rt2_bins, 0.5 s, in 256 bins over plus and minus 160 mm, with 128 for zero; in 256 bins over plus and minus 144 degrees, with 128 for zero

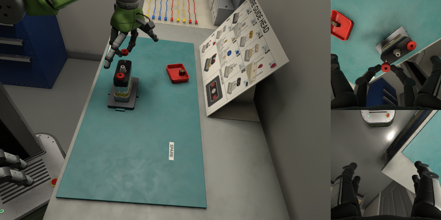R 522 93 191, 0 0 -100, 0 100 0, 126, tips 18 -74 147, 18 74 147, -18 74 147, -18 -74 147. L 278 524 165, -1 -1 -100, 21 -98 1, 126, tips 19 98 131, 18 -104 128, -18 -17 149, -18 18 150. Base. Camera 774 241 580, -46 45 -77, 60 80 11

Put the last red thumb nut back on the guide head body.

0 128 128 128 128 128 128 0 128 128 128 128 128 128 128 128 128 128 128 128 128 128 120 128 128 128 0 128 128 128 128 128 128 128 128 128 128 128 128 128 128 128
